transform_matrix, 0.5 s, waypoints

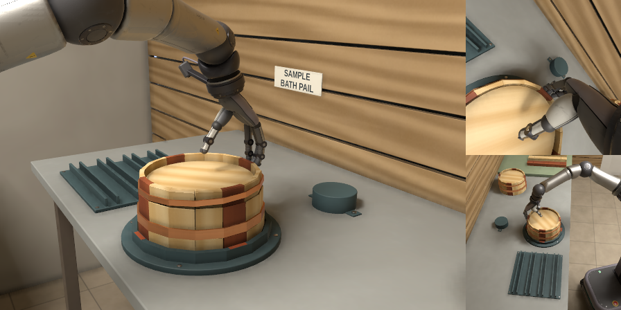R 606 -268 130, -29 14 -95, 86 -40 -32, 81, tips 13 -10 103, 17 89 104, 3 90 106, -11 90 102. Base. Camera -50 -771 380, 76 58 -29, 60 -80 0
matrix: 0.419 0.859 -0.295 0.606 0.908 -0.396 0.136 -0.268 0.000 -0.325 -0.946 0.130; gripper: 0.081; thumb: 0.013 -0.010 0.103; index: 0.017 0.089 0.104; middle: 0.003 0.090 0.106; ring: -0.011 0.090 0.102
base: 0.000 0.000 0.000

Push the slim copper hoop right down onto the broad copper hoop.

matrix: 0.421 0.857 -0.297 0.605 0.907 -0.398 0.138 -0.267 0.000 -0.327 -0.945 0.117; gripper: 0.080; middle: 0.004 0.089 0.105
